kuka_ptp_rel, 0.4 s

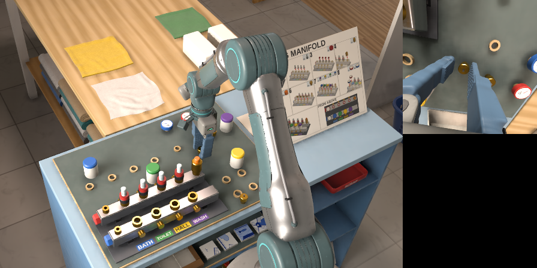R joints 11 39 102 0 40 84, 573 -110 37, -1 0 -100, 99 -10 -1, 32. Torso joints 214. Base. Camera -330 502 1172, 59 -40 -70, -52 -85 5

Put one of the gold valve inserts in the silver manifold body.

GRIP(14.4)
